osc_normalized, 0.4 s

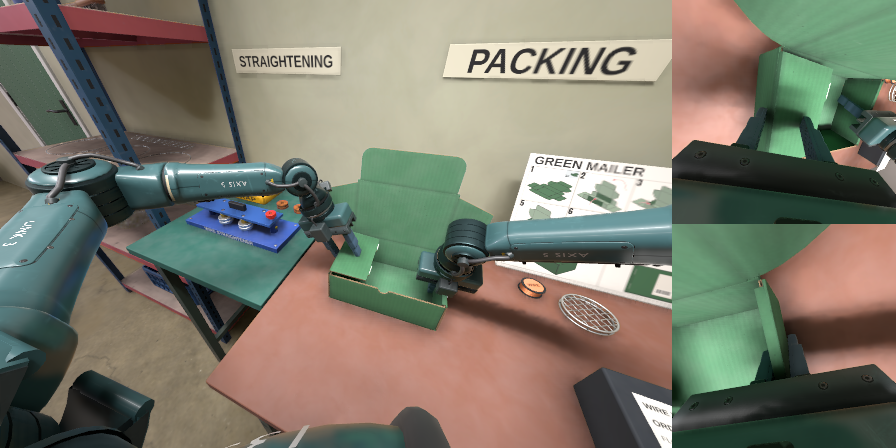R 503 -97 20, 33 -3 -94, -5 -100 2, 13. L 490 122 91, 14 -43 -89, -11 -90 41, 47. Base. Camera 109 27 450, 78 24 -58, 30 -95 0

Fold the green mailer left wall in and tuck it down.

[0.000, 0.000, 0.000, 0.000, 0.000, 0.000, 0.76, 0.026, -0.033, -0.073, 0.478, -0.061, 0.088, 0.14, 0.000, 0.000, 0.000]
